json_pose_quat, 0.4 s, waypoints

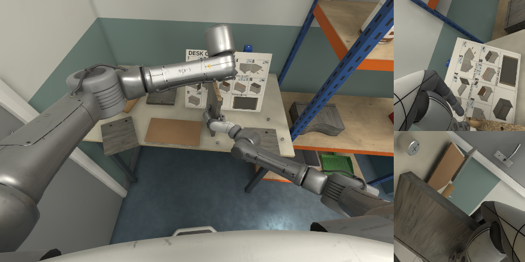R 678 -129 929, 100 8 0, -8 100 0, 11, tips 16 34 134, 25 61 135, 6 61 135, -11 61 132. L 729 -141 1109, 28 29 -92, -70 71 1, 4, tips 16 -36 134, 17 -65 135, 7 -47 79, -11 -44 71. Base. Head -5 56. Camera 127 -8 1586, 56 -5 -83, -9 -100 0
{"right": {"position": [0.678, -0.129, 0.929], "rotation": [0.705, -0.030, 0.708, 0.027], "gripper": 0.011, "thumb": [0.016, 0.034, 0.134], "index": [0.025, 0.061, 0.135], "middle": [0.006, 0.061, 0.135], "ring": [-0.011, 0.061, 0.132]}, "left": {"position": [0.729, -0.141, 1.109], "rotation": [0.188, -0.372, 0.905, 0.083], "gripper": 0.004, "thumb": [0.016, -0.036, 0.134], "index": [0.017, -0.065, 0.135], "middle": [0.007, -0.047, 0.079], "ring": [-0.011, -0.044, 0.071]}, "base": [0.000, 0.000, 0.000], "head": [-0.089, 0.976]}

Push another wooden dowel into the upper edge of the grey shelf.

{"right": {"position": [0.677, -0.130, 0.927], "rotation": [0.708, -0.027, 0.705, 0.030], "gripper": 0.001, "thumb": [0.017, 0.090, 0.099], "index": [0.019, 0.026, 0.113], "middle": [0.005, 0.045, 0.126], "ring": [-0.011, 0.054, 0.128]}, "left": {"position": [0.735, -0.148, 1.101], "rotation": [0.196, -0.373, 0.903, 0.085], "thumb": [0.017, -0.036, 0.134], "index": [0.016, -0.065, 0.135], "middle": [0.007, -0.048, 0.080]}}
